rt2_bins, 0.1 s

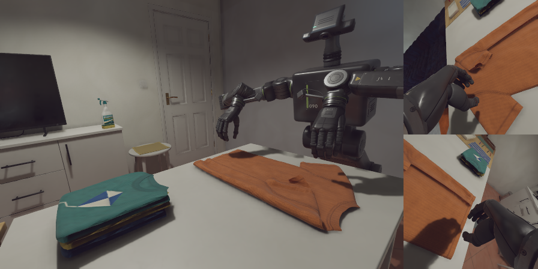R 456 -232 89, 0 0 -100, 100 0 0, 36, tips 15 22 124, 21 72 125, 4 72 125, -13 72 121, -27 74 109. L 406 116 90, -8 0 -100, -99 -14 8, 36, tips 15 -22 125, 21 -72 125, 4 -72 125, -13 -72 122, -28 -75 109. Base. Camera 1016 346 293, -56 -80 -22, -81 58 -7

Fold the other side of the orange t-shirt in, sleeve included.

0 128 128 128 128 128 128 161 128 128 128 128 128 128 128 128 128 128 128 128 128 128 128 128 128 128 128 128 128 161 128 128 128 128 128 128 128 128 128 128 128 128 128 128 128 107 128 128
